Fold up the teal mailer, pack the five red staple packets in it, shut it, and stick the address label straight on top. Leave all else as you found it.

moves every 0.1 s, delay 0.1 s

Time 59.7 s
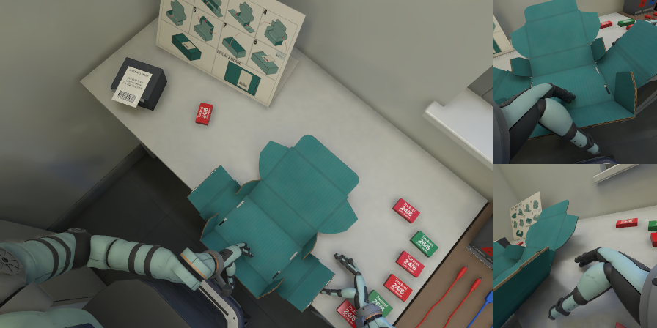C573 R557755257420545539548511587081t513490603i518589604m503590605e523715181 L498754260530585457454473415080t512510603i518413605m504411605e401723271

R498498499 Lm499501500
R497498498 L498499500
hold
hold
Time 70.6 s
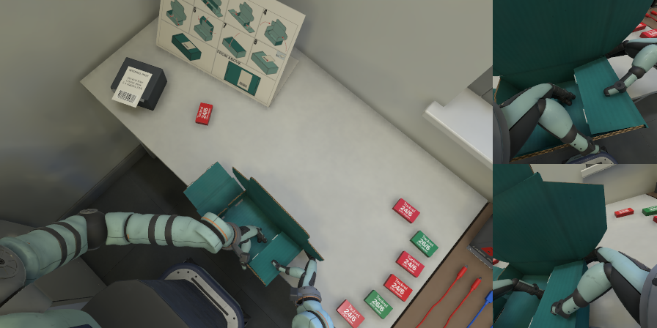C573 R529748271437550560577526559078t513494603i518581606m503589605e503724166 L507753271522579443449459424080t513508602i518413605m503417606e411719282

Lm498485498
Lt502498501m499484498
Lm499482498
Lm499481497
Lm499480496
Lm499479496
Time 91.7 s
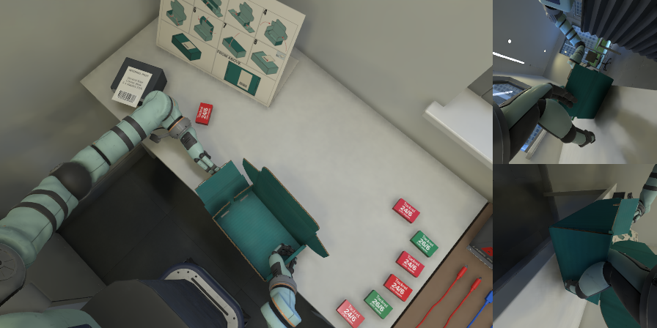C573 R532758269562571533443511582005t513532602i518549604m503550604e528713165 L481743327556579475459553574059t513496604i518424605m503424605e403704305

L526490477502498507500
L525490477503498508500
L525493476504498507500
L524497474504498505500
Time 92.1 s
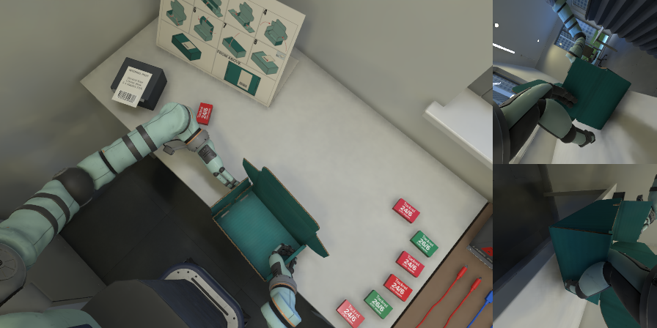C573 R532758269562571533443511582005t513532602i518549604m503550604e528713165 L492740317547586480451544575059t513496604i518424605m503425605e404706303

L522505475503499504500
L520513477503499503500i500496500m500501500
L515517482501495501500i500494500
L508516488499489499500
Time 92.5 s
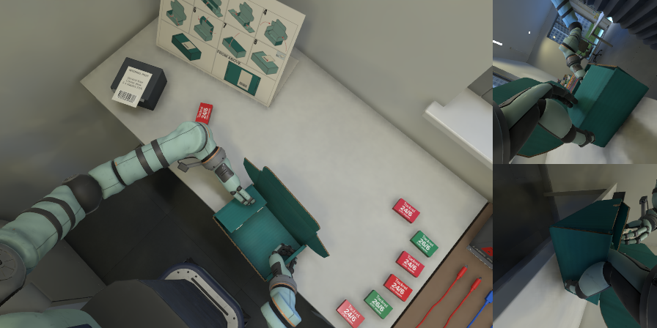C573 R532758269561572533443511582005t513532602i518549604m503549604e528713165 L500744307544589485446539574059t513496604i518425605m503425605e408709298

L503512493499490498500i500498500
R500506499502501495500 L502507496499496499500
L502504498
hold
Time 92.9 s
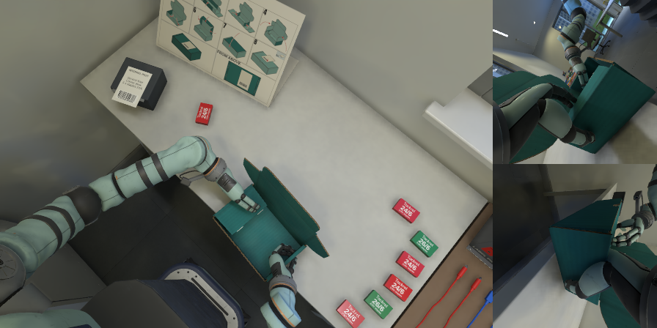C573 R532758269562571533444511582005t513532602i518549604m503550604e528713165 L502748305546588488440541569059t513497604i517423605m503425605e407712294

Li501501500
hold
Lt500498500i501500500m500501500
L500501500503500502500t500493500i500504500m500502500
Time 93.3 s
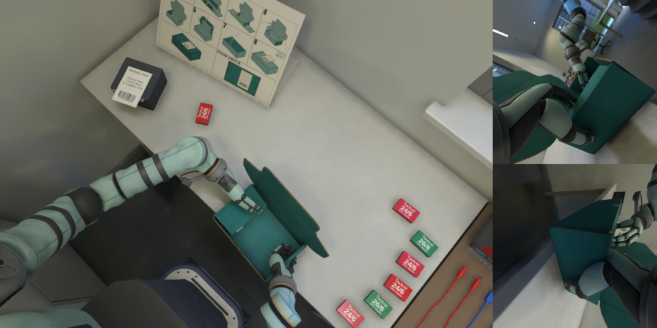C573 R532758269562571533444511582005t513532602i518549604m503550604e528713165 L502748305546588488440541569059t513496604i518423605m503425605e407713294

L500503501506500504500t500491500i500505500
L500504501507500506500t500492500i500506500m500503500
L500505501508500507500t500493500i500506500m500503500
L499506501509500507500t500494500i500507500m500504500
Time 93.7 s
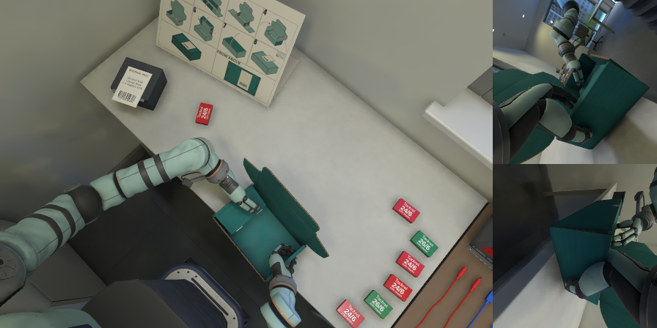C573 R532758269562571533444511582005t513532602i518549604m503550604e528713165 L501750306539592497437529572050t513490604i518426605m503428605e407712295

L499507501510500507500t500495500i500507500m500504500
L499507501509500506500t501495500i500507500m500504500
L498507501509500504500t501495500i500507500m500504500
L498507501509500503500t500495500i500506500
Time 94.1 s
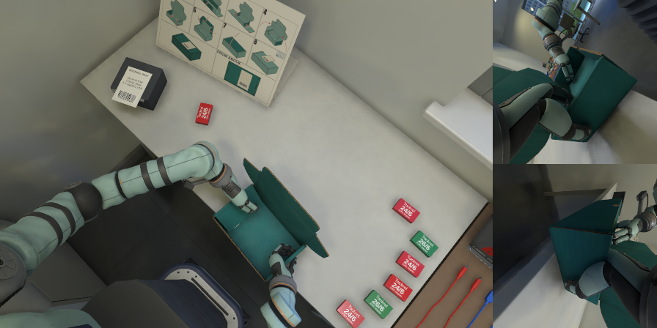C573 R532758269562571533444511582005t513532602i518549604m503550604e528713165 L501754306531595510435513575040t513485604i518431605m503432605e407711296

L498507501509500503500t500495499i500505500m500503500
L498506501508500502500t500495499i500504500m500503500
L498506502507500501500i500504500m500504500
L498505502506500501500t500496500i500505500
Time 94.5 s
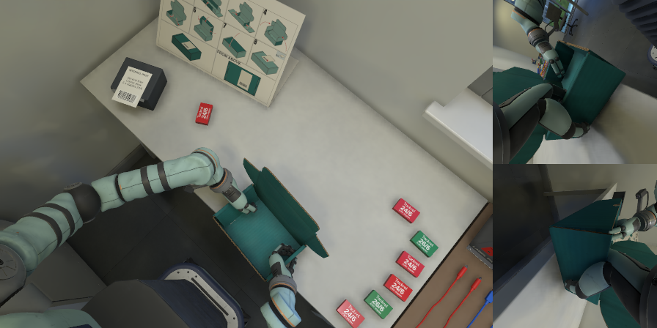C573 R532758269562571533444511582005t513532602i518549604m503550604e528713165 L500757307528593522435502576031t513480604i518435605m503436605e406712295

L499504502504499502500t500495500i500505500m500503500
L499502503t500494499i500506499m500503499
L498500503500500500500t500493499i500507499m500505499
L498500503498501498500t500493498i500508499
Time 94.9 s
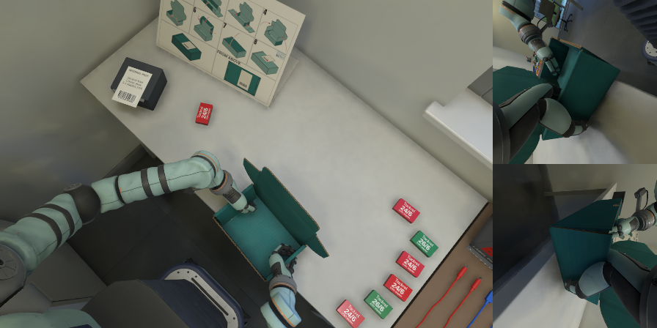C573 R532758269562571533444511582005t513532602i518549604m503550604e528713165 L499757308527593525435498576025t513476603i518437605m503438605e406712295

L498499503496502497500t500493498i500509498m500505499
L498498503494503496500t501492498i500510498m500506499
L498498504493503494500t501491498i500511498
L498498504492504493500t501490497i500511498m500507498
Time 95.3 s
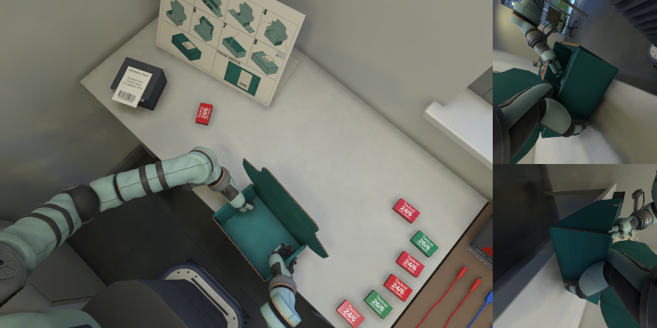C573 R532758269562571533444511582005t513532602i518549604m503550604e528713165 L499757308534593516438509578022t513474603i518438605m503440605e405712295

L498497503492504493500t501490497i499513498
L498497503492504493500t500489497i499514497m501508498
L499497503493504494500t500488496i499514496m501508497
L499497502495502496500t501487496i500515496m501509498
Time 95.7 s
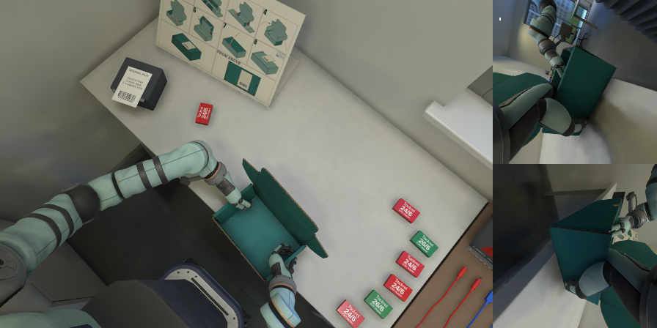C573 R532757268562571533444511582005t513532602i518549604m503550604e528713165 L499757309543590504444523580017t514472603i517441605m504442605e406712295

Lt501486495
R500507500 L500498500499500499500t501485495i500513496m500507498
L500498500t501483494i499513496m500507498
Lt501482493
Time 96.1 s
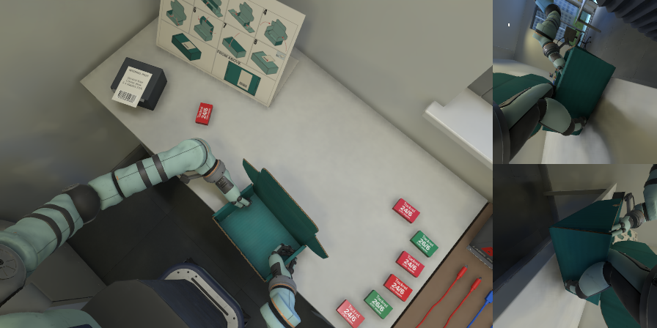C573 R532757268562571534444510582005t513532602i517549604m503549604e528713164 L499757309545590502445526579011t514470603i518446604m504446604e406712295

Lt501480492i499512496m500507498
Lt502479491i499513495m500507497
Lt502478490m500507497
Lt502477489i500513495m500507497
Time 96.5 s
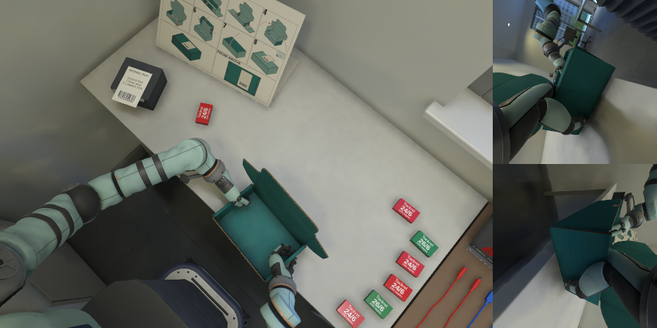C573 R532757268562571534444511582005t513532602i517549604m503549604e528713164 L499757309544590502445525579006t513469603i517450603m504450604e406712295

hold
hold
Lt503476489i499509497m500504499
Lt502478490m500503499
L501498499507499498500t502481492i499506498m500502499
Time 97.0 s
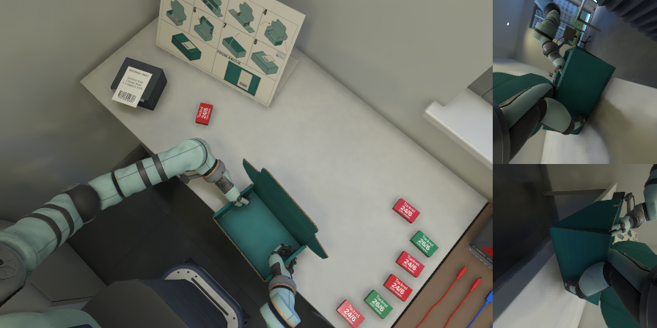C573 R532757268562571534444511582005t513532602i517549604m503549604e528713164 L499757309544590503444525579004t513469603i518452603m504451604e406712295

L502498498518495495500t501484493i499505498
L502499498523493492500t501486494i499504498m500502499
L503499498523493490500t501487495m500502499
L503501499519494491500t500486495i500507498m500504499
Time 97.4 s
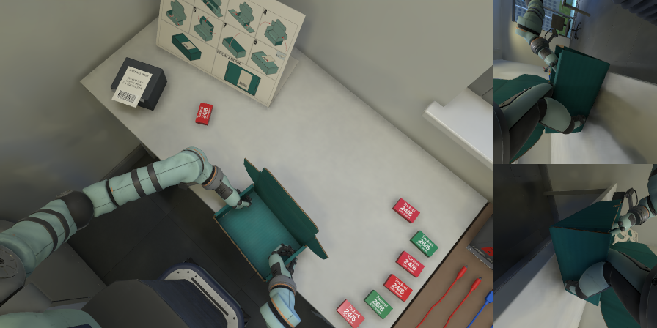C573 R532757268562571533444511582005t513531603i517548604m503549604e527713164 L499756310549582529440509579005t515468603i517451604m504450604e399716288

L502504500514495493500t499487496i500505499
L502508500508497495500t498494498i500502499m500501499
L501511501t499500500i500499500m500499500
L501514501503500497500t499500499i500498500m500498500
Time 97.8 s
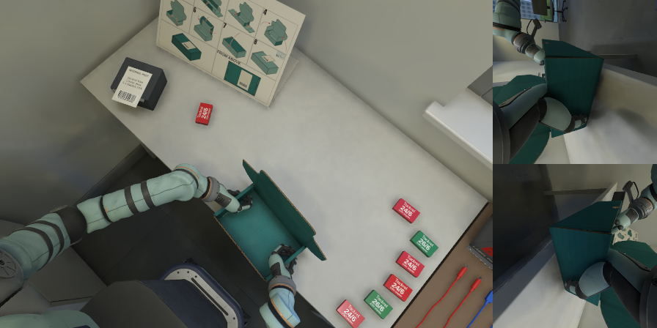C573 R532757268562571533444511582005t513531603i517548604m503549604e528713165 L500756310552574543435501576006t516470604i518451604m504450604e397719284

L500516500t499501499i500497500m500497500e499505490
L498518501i500499500m500498500e499505490
L498520502i500501500
L498522502504502496500t500497499
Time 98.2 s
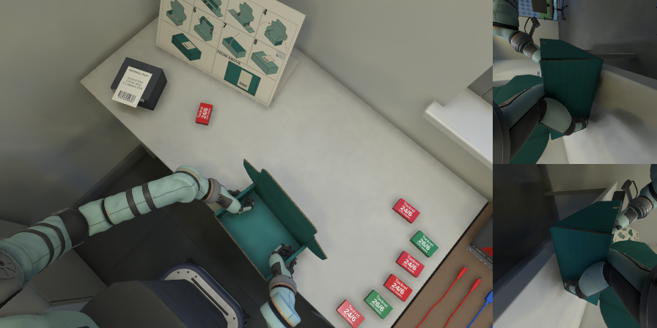C573 R532758268562572532444511582005t513531603i518548604m503549604e528713166 L500757309550575544434500575012t515473603i518449604m504448604e398719283

R501500503500500500500 L501501503499500500500
hold
hold
R499500500 Lt500497499
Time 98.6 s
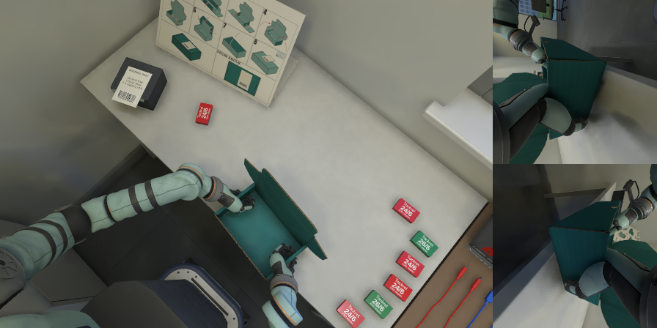C573 R533758269560573531444511582005t513531603i518548604m503549604e528713166 L501758310547578542434500575010t515472603i518451604m504448604e399719284

hold
R499500499501499499500t502514494i499490496m500497498 L499501499503501497500t497503501i500498501m500500501
R499499499506495500500t501512496i500492497m500498499 L498500500505503494500t497504501i500500501m500503501
R499497498511492502500t501510496i500493497 L496498501507505492500i500501501
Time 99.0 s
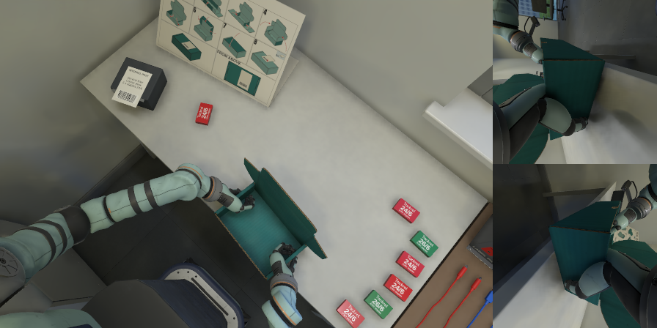C573 R533757269560573534443509582005t514531603i517548604m503549604e529712164 L501757310550575543435500576013t514474604i518450604m504448605e398719283

R500495497508494501500i500495498m501500500 L496498501506504494500i500502501m500504501
R503495500504496500500i500497499 L498498503503502496500t500498500i500499500m500499500
R513497512502495500500t500513496i499494499m500498500 L505499511501499497500t501493499i500502499m500501499
R523498524502493500500t499512496 L513499520501497498500t500496500i500502500m500501500
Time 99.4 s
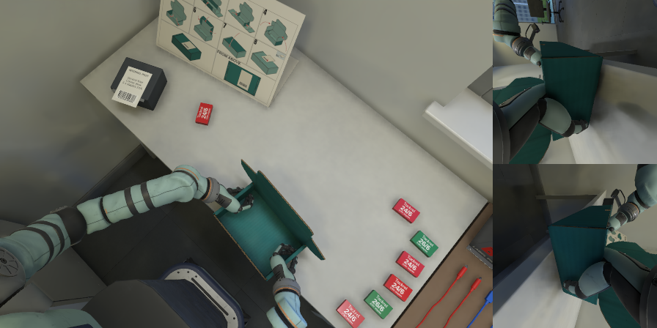C573 R533756270556571543438502578006t514530603i518548604m504549604e533709165 L501755311555570546436499577012t513475604i518450605m504450605e397719284

R529498529501492500500t499511497 L518499524501496498500t500499500i500500501m500501500e522496506
R530498530501492500500t499512496i500493497m500497499 L519499524500495498500t500494498i500502499m500502499
R528498527501492500500m500497499 L517499522500494499500t501489496i500505497m500503498
R523497521501493499500 L513499518500495499500t501487496i500506497
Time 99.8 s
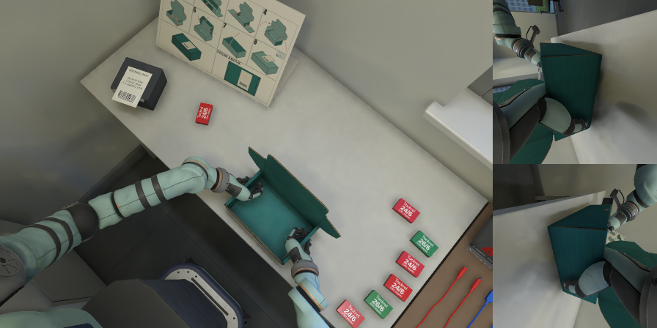C573 R544756284552571548431501572005t514530604i517547605m503548604e545697181 L509755321551569551430500571009t513474604i518453604m504452604e407717286

R515497511501495499500t499513495 L507499510i500505498m500503499
L501499503
R502498498
R501498498 Lt500488497
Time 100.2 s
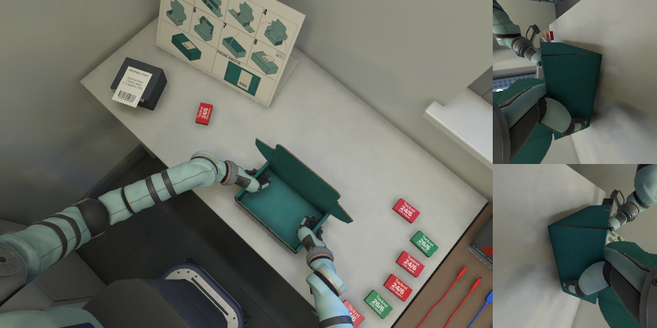C573 R549755289550570551428502569005t514530604i518548605m503548604e549691186 L512755325549569553427500568005t513472604i518454604m504454604e410716287

Rt499509497i500495498 L498500500500501499500t501485495i499507498m500503499
R502498501501497500500t500503499i500498499m500499499 L498502501500500499500t502478491i499512495m500506498
R504497503501496500500t500499500i500501500m500501500 L498504501500499499500
R504497502t500499500 L498506501t502478491
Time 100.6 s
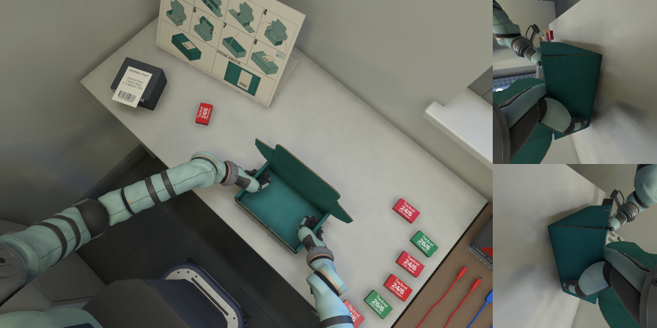C573 R550755290549570552426502568006t515529604i518548605m503549604e550688188 L512755325548569554426500567004t513472604i518455604m503455604e410716286

R502496499t499500500 L498506500t502479492i499510496
R499491496t499499500i499500500m500501500 L498505499t501481493i498509497
R495484493t500496500i500503500m500504500 Lt501483494i498508497m501504498
R490477488499500502500t499489501i500511500m500510500 Lt501486495i499507497m501503499
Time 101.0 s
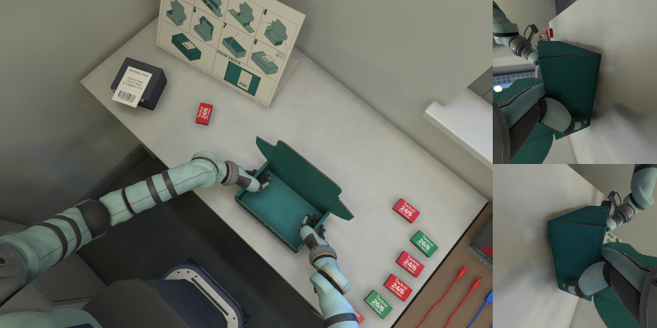C573 R550752289548570553425501567010t514529604i518551605m503551605e551687186 L512756325547570553425500566004t513472604i518455604m503455604e411716287

R486472483497500503500t499486501i500518500m500515500 Lt501488496i500505498m500502499
R484471480494500505500t499488500i500513500m500512500 Lt500489497i500504498
R483469481494501508500t499499500i500499500m500500501 Lt500490497
R481464485501511512500t500502500i500495500m500497500 Lt500490497m500502499
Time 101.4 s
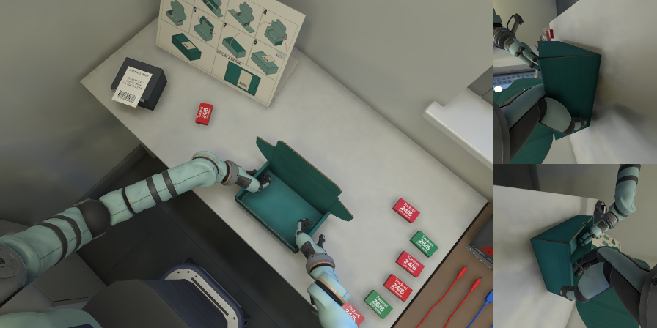C573 R544741281544575548426501567038t513515605i518566605m503565605e556681178 L512756325547571553425500567005t513472604i517455604m503454604e411716287

R480460489508522515500 Li500503499
R484456495512527515500t500501500 Lt501489496i500505498
R488454503514528516500 Lt501488496
R491453513514528516500 Lt501487496m501503499
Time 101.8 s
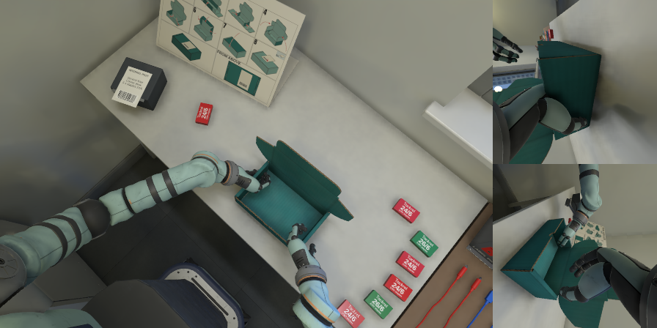C573 R536723277542579544452478585030t513518605i518561605m503561605e547696169 L512756325547571553425500567005t513472604i518455604m503454604e411716287

R493453520514529516500 Li499506498
R494456524514529516500 Lt501486495
R495459527513529516500
R497461530513529516500
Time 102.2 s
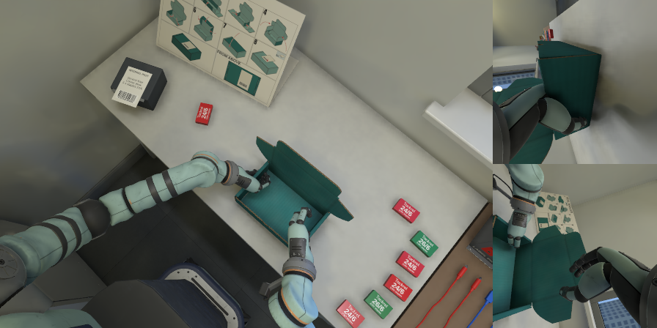C573 R534704286540581543499454589030t513518605i518561605m503561605e530710184 L512756325547571553425500567005t513472604i517455604m504454605e411716287

R499465533513529516500e466503557
R501475533513528515500e483490550 Lt501487496
R505484532513525513500e493484541
R508492529508516508500e505481529
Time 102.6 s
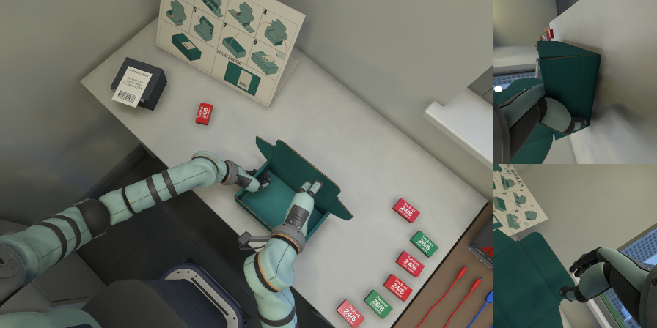C573 R535692299538583542545444569030t513518605i518561605m503561605e520708206 L512756325547571553425500567005t513472604i517454604m504454605e411716287

R510497524e514480518 Lt501488496i500505498
R507499514501501500500e511487508 Lt501489496
hold
Lm500502499
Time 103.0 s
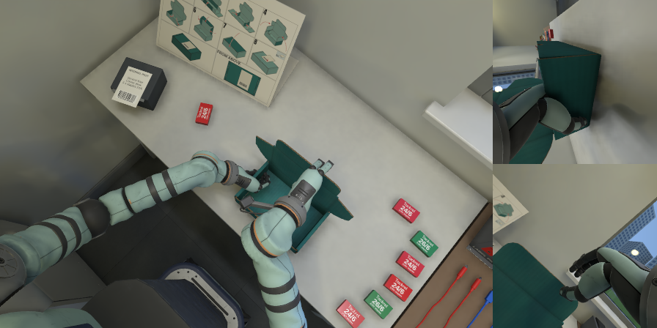C573 R538691308539582542554443562030t513518605i518561605m503561605e524703211 L512756325547571553425500567005t513472604i517454604m504454605e411716287

Lm500503499
Lt501487496i500506498
hold
R500499501
hold
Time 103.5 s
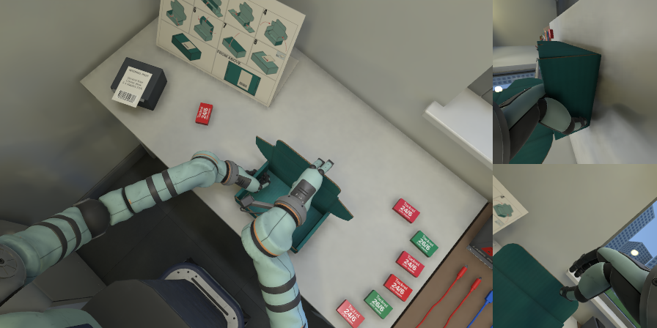C573 R538691308539582542554443562030t513518605i518561605m503561605e524703211 L512756325547571553426500567005t513472604i518455605m504454605e411716287

R500499501
Lt501489497i500505498
Lm500502499
Lt500490497
R502506502500500501500e507497498 Li499504498
R506517506e514493496 Lt500491497
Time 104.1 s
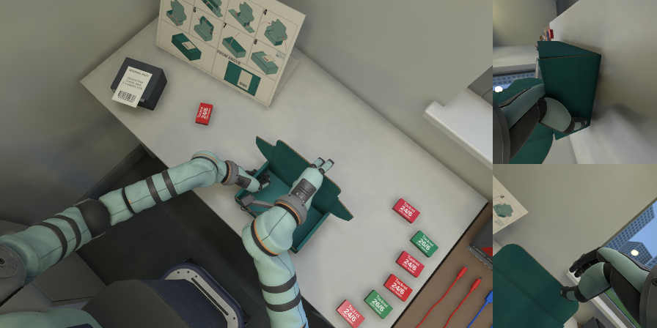C573 R538691308538582542554443562030t513518605i518561605m503561605e525702210 L512756325547570553426500567005t513472604i518455604m504454605e411716287

R507523507499500501500e511496495
R504522503 Lt500490497
R500515500500499501500t500505500i500495500m500496500 Lt501488496i500505498
R499506499 Lt501487496i500506498m500503499
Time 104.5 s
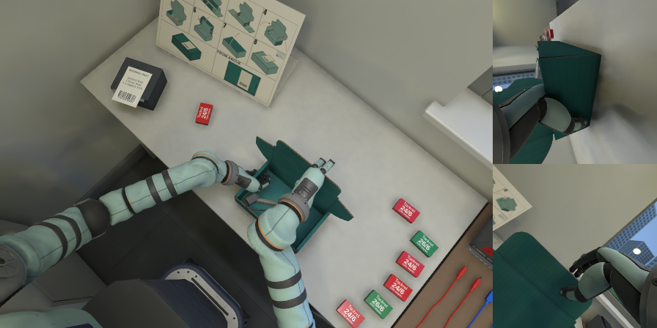C573 R541701310537583541555444562030t513518605i518560605m503561605e528702208 L512756325547571553425500567005t513472604i517454604m504454605e411716287

Rt500505500i500495500m500496500 Lt501486496i500507498m500504499
Rt500505500i500495500m500495500
Ri500495500 Lt501487496
Rt499505500i500495500m500495500 Lt501489496i499505498m500503498
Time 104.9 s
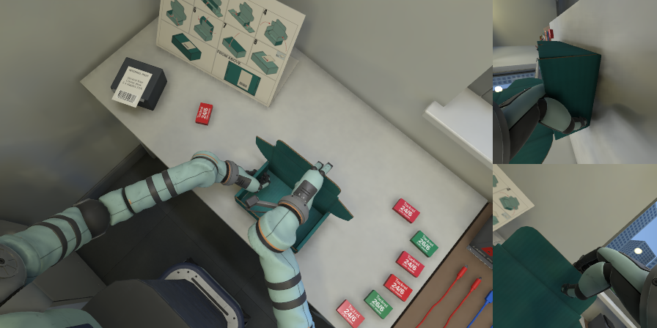C573 R540702310537583542555444562017t513525605i518554605m503555605e528702208 L512756325547571553425500567004t513472605i518455605m504454605e411716287

Rt499505500i500495500m500495500 Lt500491497i499504499m500502499
Rt500505500i500495500m500495500 Lt500492498i500503499
Rt500505500i500494500m500495500 Lt500493498
Rt500505500i500499500m500495500 Li500503499
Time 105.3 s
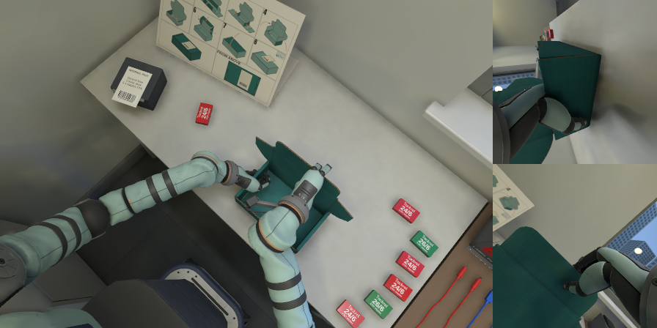C573 R540702310537583542555444562007t513530605i518549606m503549605e528702208 L512756325547571553425500567005t513472605i518455605m504454605e411716287

Rt500500499m500495500 Li500502499m500501499
Rt500500499m500495500 Lt500493498
Rt501508497i499493498m500499499
Rt502519494i499487496m501497498 Lt500492498i499503499
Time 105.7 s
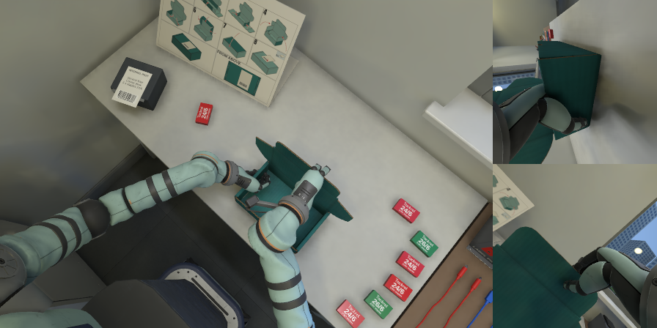C573 R540702310536583542555444562005t512529605i518548606m503545606e528702208 L512756325547571553425500567005t513473605i518454605m504454605e411716287

Rt503528488i499483492m501494495 Lt500490497i499504498m500503499
Rt503528487i499483492m501492495 Li499505498
R497500498504501496500
R493502492511501490500i501485493 Lt501489497
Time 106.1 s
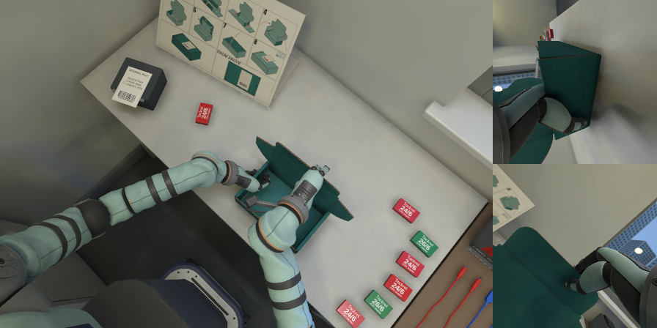C573 R540702310537583542555444562000t512533604i516544605m504545604e527703207 L512756325547571553425500567005t513472604i517454604m504454605e411716287

R490506488516500486500
R489511488518499485500e499513476
R490516490517499485500e498511480
R491520493516499485500e495510485
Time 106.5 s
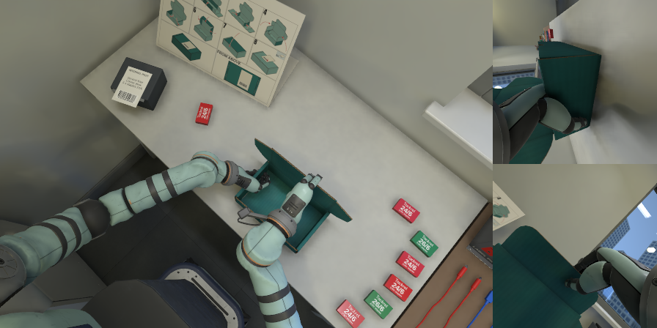C573 R537704305552562559542422546000t512535604i517545605m505546605e526708198 L512756325547571553425500566005t513473605i517455604m504454605e411716287

R493522497515499486500t504523489i499483492m499490495e492508492 Lt501490497i500503499m500502499
R495523500513500488500t504520490i499481491m499488494e492506497 Lt500491497
R496519501509499491500e493504501 Li500502499
R498511502504499496500 Lm500501500
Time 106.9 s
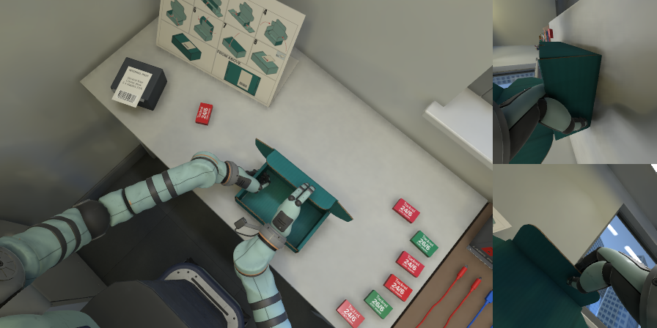C573 R535711303562537569525407527000t511537603i517547606m502547605e524711195 L512756325547571553425500566005t513473605i517455604m504455604e411716287

R499500502498500502500t503511495i500490496m502494497 Li500503499
R499491502493500506500t500502499i500501500m500501500 Lt501488497i500504499m500502499
R499485502492500507500t500501500i500503501m500503501 Lt501487496
R500485502t500501499i500503500m500503500
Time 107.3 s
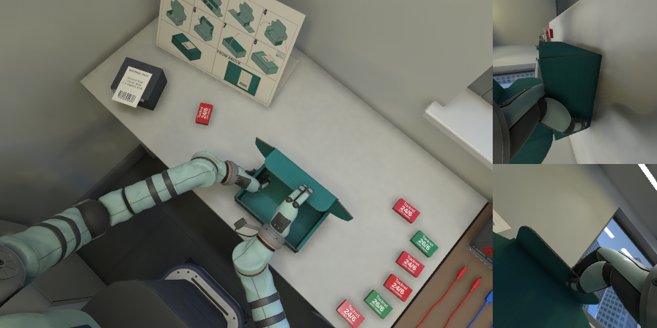C573 R534709303560541568527409531000t511535604i517547605m502547605e524711195 L512756325547571553425500566005t513473605i517455604m503455605e411716287

R500487501t501499499i500502500m500503500 Lt501489496
R500488500t501498500i500503500m500503500 Lt501490497
R497486497t501490500i500508499m500508500
R494485493t501484501i501512500m501512500 Lt501489497
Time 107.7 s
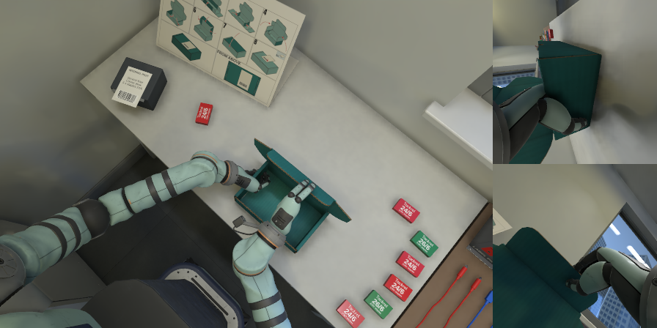C573 R534704304559544567529410533005t511533603i517551606m502551605e524711195 L512756325547571553425500567005t513473604i517455605m503455605e411716287

R491483490t501485501i501511500e503500495
R490480488t501490501m501506500
R492484490
R495492495
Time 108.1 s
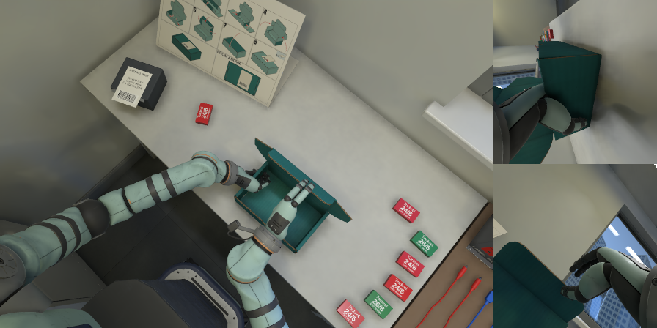C573 R531696299559544567530410533032t512518604i518562606m503562605e525711193 L512756325547571553425500567005t513473604i517455605m503455605e411716287

Rt500499500
Rt500499500
hold
R502504492495499504500t500495500i500504500m500504500 L498501500t500494499i500502500m500501500
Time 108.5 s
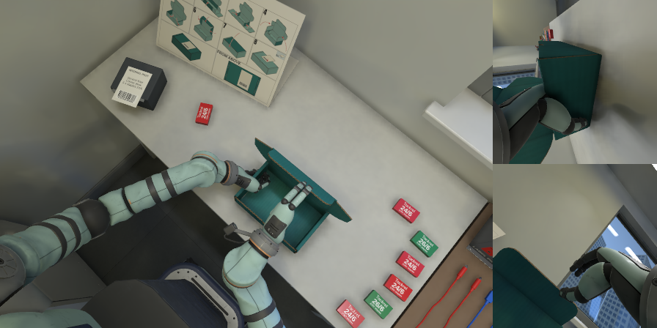C573 R530695298560544567529410533034t512516605i518563606m503563605e525711193 L512756325547571553425500567005t513473604i517455605m503455605e411716287

R504512477484497510500t500490500i500510500m500510500 L497496502t500501500i500501500m500501500
R505516466477496514500e510501472 L497493502i500499500m500499500
R505518463476495515500e511499473 Lt500502500m500498500
R505518463476495515500t500497500e508499477 L497493497t500498500i500500499m500500499
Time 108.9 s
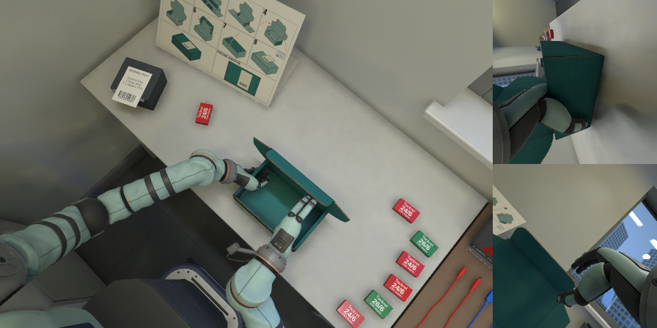C573 R532703286545572553542431559052t512508605i518572606m503572605e528712182 L511755326548569553426500567008t514475605i517454605m503454605e409716287

R505519463475495516500e506499481 L495486495t500499500i500500499m500499500
R505520464474495516500e505497485 L492479491500500500500t500505499i500492500m500492500
R505520464474495516500e505497488 L487475486498500501500t499512499i500484500m500485500
R505520464475496516500e506496491 L482473483496500504500t499517500i500480501m500481501
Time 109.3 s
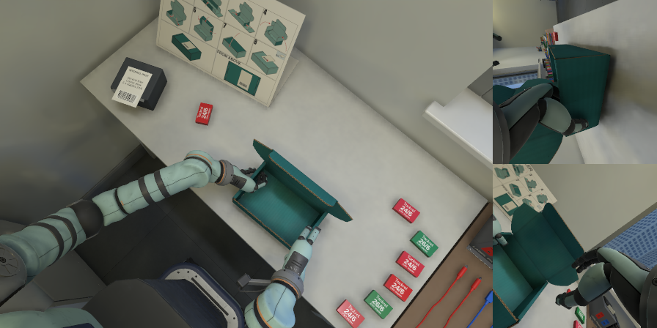C573 R533713269522595524548468582054t512506605i518573606m503573605e531711174 L508747322548570553426500567019t513479604i517447605m503446605e404717286

R505521465475496515500 L481471482493500506500t499516500i500481501m500485501
R506522465474496515500 L483473486494500505500t499500500i500499500m500498500e491498503
R506522465474496516500 L487478492497500503500t500501500i500499500m500498500e494498503
R506522465475496516500 L489485496t500504500i500495500m500493500e494499503
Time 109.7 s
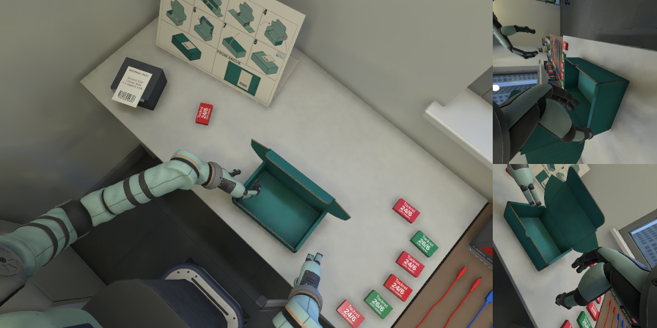C573 R535723252499599488544512589054t512506605i518573606m503573605e534708171 L500736316543576548426500567040t512489605i517435605m503435605e400717287

R507523465474496516500 L489491497t500505500m500492500
R505517473480497512500 L489494497
R502507487490499506500 L488495497
L487496497
